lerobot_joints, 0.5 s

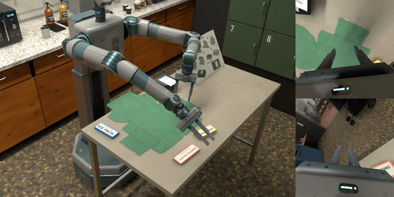R joints 103 9 -145 56 57 -15 -31, 988 -133 166, 83 13 -55, -39 -57 -72, 26. L joints 76 40 -78 104 84 -85 4, 608 156 90, 4 -20 -98, 86 50 -7, 77. Torso joints 719. Base. Camera 1485 -1127 1155, -55 61 -57, 74 68 1
{"right_j1.pos": 103.3, "right_j2.pos": 8.6, "right_j3.pos": -145.1, "right_j4.pos": 56.1, "right_j5.pos": 57.1, "right_j6.pos": -15.1, "right_j7.pos": -30.9, "right_grip.pos": 20, "left_j1.pos": 76.2, "left_j2.pos": 39.9, "left_j3.pos": -77.6, "left_j4.pos": 104.4, "left_j5.pos": 83.5, "left_j6.pos": -84.7, "left_j7.pos": 3.5, "left_grip.pos": 60, "t1.pos": 718.7, "forward.pos": 0.0, "left.pos": 0.0, "turn_left.pos": 0.0}

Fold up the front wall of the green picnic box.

{"right_j1.pos": 97.7, "right_j2.pos": 7.7, "right_j3.pos": -131.3, "right_j4.pos": 49.6, "right_j5.pos": 94.8, "right_j6.pos": -36.3, "right_j7.pos": -61.2, "right_grip.pos": 12, "left_j1.pos": 74.3, "left_j2.pos": 31.0, "left_j3.pos": -79.0, "left_j4.pos": 104.4, "left_j5.pos": 81.3, "left_j6.pos": -80.7, "left_j7.pos": -7.0, "left_grip.pos": 48, "t1.pos": 718.6, "forward.pos": 0.1, "left.pos": 0.1, "turn_left.pos": 0.0}
